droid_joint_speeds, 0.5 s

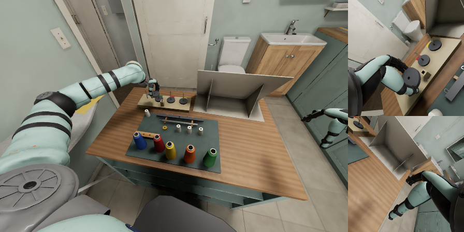R joints 101 95 -92 123 -121 60 -146, 488 -291 233, 0 0 -100, 99 15 0, 81, tips 13 -10 103, 18 89 104, 3 90 105. L joints 62 71 -51 86 85 -66 48, 615 357 143, 0 -1 -100, -100 4 0, 51, tips 13 -8 105, 18 -71 106, 3 -70 106. Torso joints 235. Base. Camera 142 31 558, 61 27 -74, 36 -93 -5

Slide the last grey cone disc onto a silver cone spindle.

[0.00, 0.00, 0.00, 0.00, 0.00, 0.00, 0.00, 0.00, 0.000, 0.000, 0.000, 0.000, 0.000, 0.000, 0.000, 0.000, 0.000, 0.24, -0.26, -0.01, -0.93, -0.06, -0.09, 0.00, 0.56, 0.000, -0.005, 0.000, 0.000, 0.000, 0.000, 0.000, 0.000, 0.000, 0.000, 0.000, 0.000, 0.000]
